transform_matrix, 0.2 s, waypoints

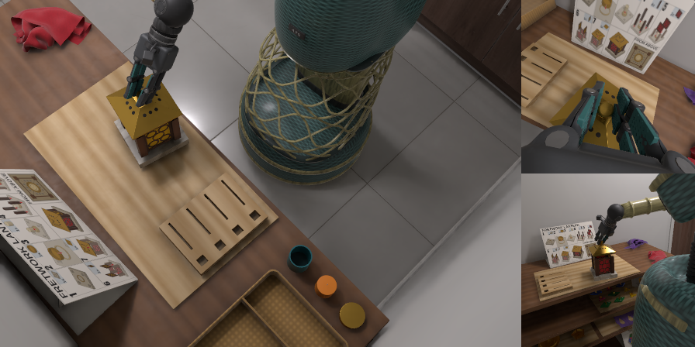R 711 -98 243, 65 6 -75, 9 -100 1, 24. Camera 1115 534 1506, -32 -21 -92, -65 76 6
matrix: 0.751 0.092 0.654 0.711 0.074 -0.996 0.055 -0.098 0.656 0.007 -0.754 0.243; gripper: 0.024

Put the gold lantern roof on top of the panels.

matrix: 0.756 0.087 0.649 0.710 0.070 -0.996 0.052 -0.097 0.651 0.006 -0.759 0.233; gripper: 0.014
